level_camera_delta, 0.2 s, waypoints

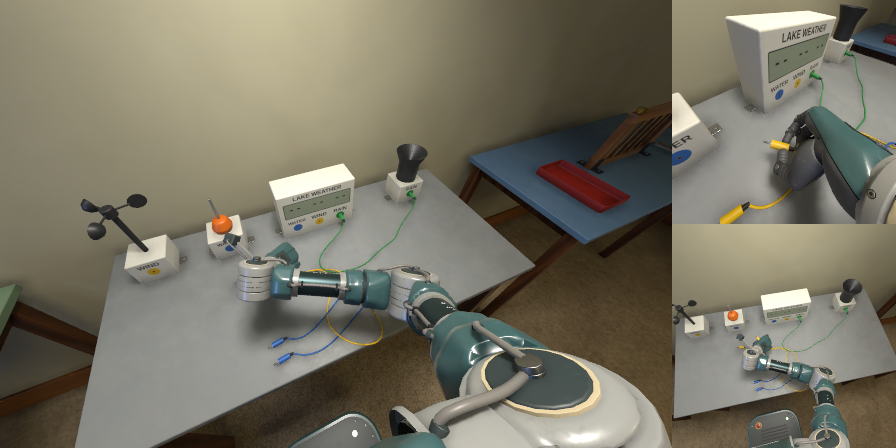R -176 602 398, -38 86 33, 67 1 74, 2, tips 18 34 106, 19 57 107, 7 45 63, -10 43 56, -22 42 52. Base. Head -24 48. Camera 647, 0 74 67, 100 0 0

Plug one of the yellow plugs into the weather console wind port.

R553498527500519500498t501507497i501494497m500500499r500500500l500500499
